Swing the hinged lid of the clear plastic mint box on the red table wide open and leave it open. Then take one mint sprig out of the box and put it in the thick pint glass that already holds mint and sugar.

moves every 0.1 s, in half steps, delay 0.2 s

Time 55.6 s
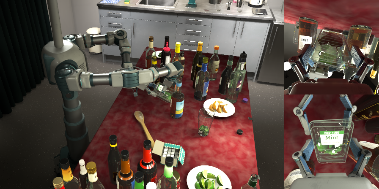C534 R531737612470589533532477592089e482678548 L524744615589539475520515597095e458684696

R505496497
hold
L486496501
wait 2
R503498497502500498500 L488496501
R502498500 L492496500500502500500
R500498500
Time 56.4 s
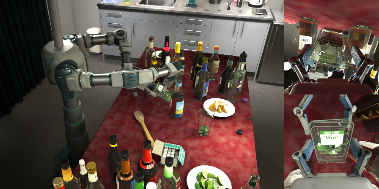C534 R531737612470589533532477592089e482678548 L524744615589539475520515597095e458684696

R498498500 L494494501500500500510
R498498500502502500500
R498498500 L496496501
R498504502499502496500 L496502501499500506500
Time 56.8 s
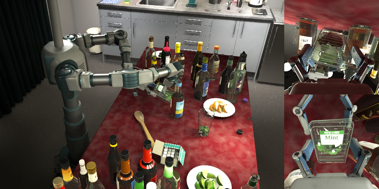C534 R531737612469589534532477592088e482678548 L524744615588540476520514597096e458684696

R498508502499500494500 L495508503499502515500e501488496
R498510502501500494500 L493510504500502518500
R498514502500500492500 L493514504499502523500
R501514504500500490500 L493516504499502523500
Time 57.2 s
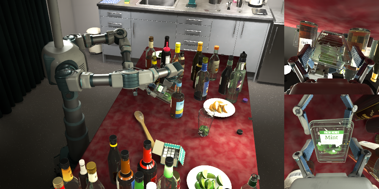C534 R531739613471590533532477592088e482679548 L524746615584548475520515597096e458681696

R501518504500500490500 L493518504499502523500
R501518504498498490500 L493520504499504523500
R501518504498498490500 L493518504499504521500e501486494
R499514504498498492500 L493514504498502517500e501490494
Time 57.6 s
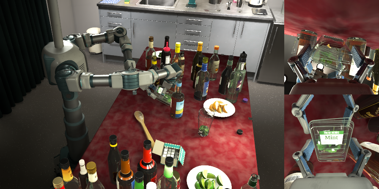C534 R532743613475592531531477592088e482680547 L523751616575561474519517597096e458678695

R498510502500498492500 L493510504497502513500e501496496
R498512502 L493510504496502509500
R502510502503500497500 L497506505495500507500
hold
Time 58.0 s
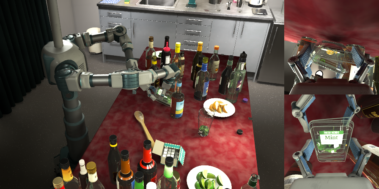C534 R532745614479593529528477593088e482679548 L522754616569568473519519596096e458676694

hold
hold
hold
L498498502493498497500
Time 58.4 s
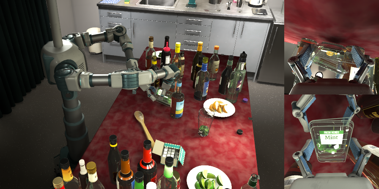C534 R532746614479593529528477593088e482680548 L522755616568569474519518596096e458676693

L497496503490496494500
L493494504488496494500
L491492504488496494500
L485492506489496496500
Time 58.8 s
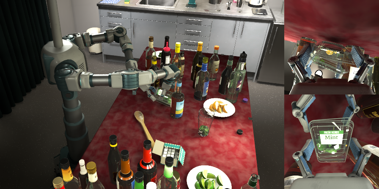C534 R532746614479593529528477593088e482680548 L522755616571565473518520596096e458679695

L481490504489498498500
R503506497 L477488505
L471488507490500500500
L463488507492500502500e491492525
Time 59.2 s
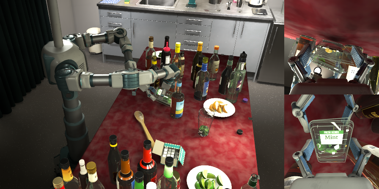C534 R531746615478593529529478593088e482679548 L522755617573563474517521596096e458681697

L457488508495502505500e492486520
L455488508495504507500
R511504493503498493490 L459490507495506507500
R498496502501498496460 L485490506
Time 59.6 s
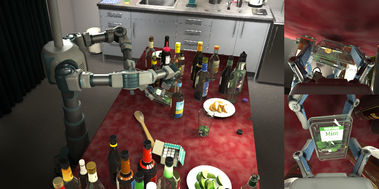C534 R532747614478593530529477593079e482680548 L516754618570566473516522596096e457678699

R496496501502500498460
R496496501500500500460 L498496500500500500500
R496498509502500500460
R496498517504500499460
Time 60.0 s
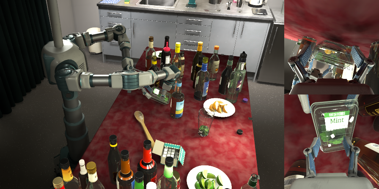C534 R532747612479594528528478593043e482680547 L514753620570567474514523596096e456677701

R493498522504500499474
hold
R489498525504502501500 L496492482499512496460
L498492482499512496490
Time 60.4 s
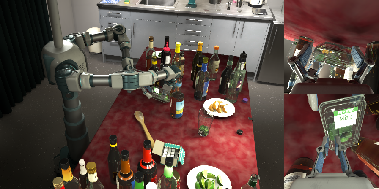C534 R533747611479594527527479594013e482680547 L514754621570568476511523597096e456678701

L500492482501512496490
L502490481501512496490
R485502524504502501516 L504490483499512496490
R485502524 L505490485499510496490
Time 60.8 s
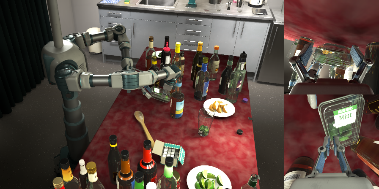C534 R534746611480594528527478594008e482679547 L513754621569568476511523597093e456678701

R485502522505500503540 L507490484499510496490
R485502516503500503531
R486498509501500504533
R488492509501500504500
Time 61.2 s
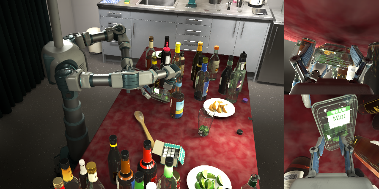C534 R533745613480594529527477593053e482679547 L513753620569567473515522596092e456677701

R485484514499496506527
R477480524498492509500
R468478532496488509517
R467480534494488512500
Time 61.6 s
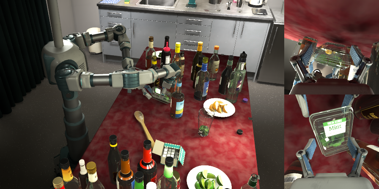C534 R531743616475593528525479594089e482679550 L514753619569567472516523596092e456678701

R472484529494490510500
R482490519497492507500
hold
R494496501
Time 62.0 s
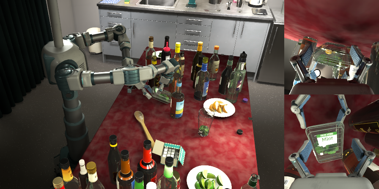C534 R526741622467592522519484597096e482679557 L514753619569567472516523596092e456678700

hold
hold
R499498494498498500500
R501502487494496501500
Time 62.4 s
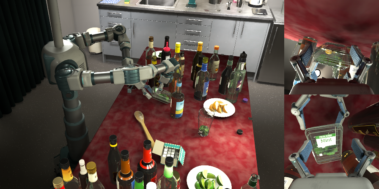C534 R525740622466591522519483597096e482679558 L514753619569567472516523596092e456678701

R500506484492494502500
R500508484495492503500
R499510488495494503500
R497512495
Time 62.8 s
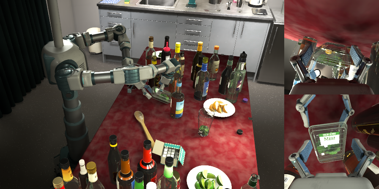C534 R526742619464592517515488598096e482680560 L514753619569567472516523596092e456678701

R494512499
R492512502
R492512502498500498500
R492510502
